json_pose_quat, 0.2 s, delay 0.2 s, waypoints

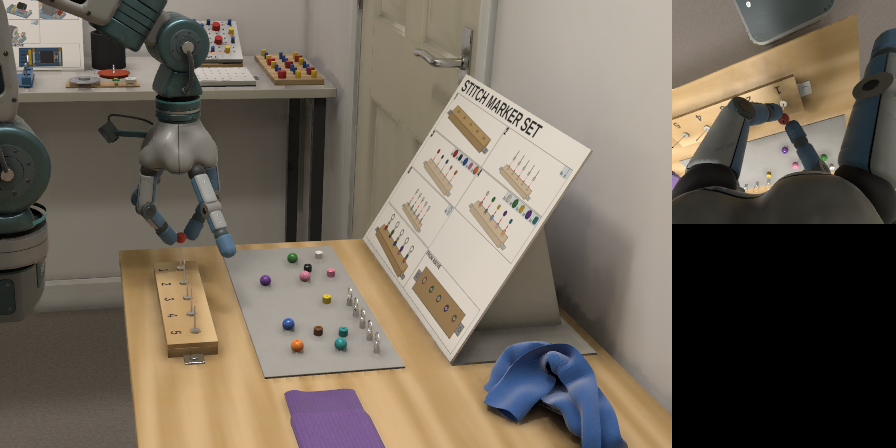R 363 -104 76, 0 0 -100, 92 40 0, 13, tips 0 -16 157, 120 0 141, 0 16 157, -120 0 141. Base. Camera 204 -1452 580, 26 90 -34, 97 -26 4
{"arm": {"position": [0.363, -0.104, 0.076], "rotation": [0.002, 0.550, 0.835, 0.001], "gripper": 0.013, "thumb": [0.000, -0.016, 0.157], "index": [0.120, 0.000, 0.141], "middle": [0.000, 0.016, 0.157], "ring": [-0.120, 0.000, 0.141]}, "base": [0.000, 0.000, 0.000]}

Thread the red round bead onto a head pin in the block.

{"arm": {"position": [0.363, -0.104, 0.072], "rotation": [0.002, 0.548, 0.836, 0.002], "gripper": 0.010, "thumb": [0.000, -0.015, 0.156], "middle": [0.000, 0.014, 0.157]}}
